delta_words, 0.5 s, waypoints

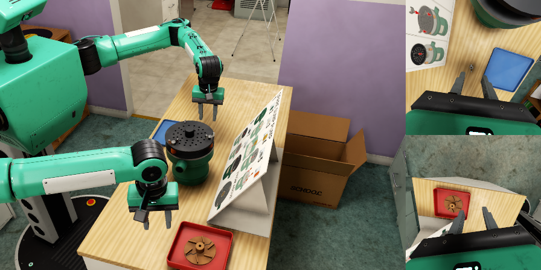R -107 694 517, 1 100 0, -100 1 -7, 42. L 23 753 1046, 0 100 0, -99 0 16, 40. Base. Camera 873, 0 63 78, 100 -1 0

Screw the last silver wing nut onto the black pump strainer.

R right 0 L right 7 down 83 away 11 ccw 12
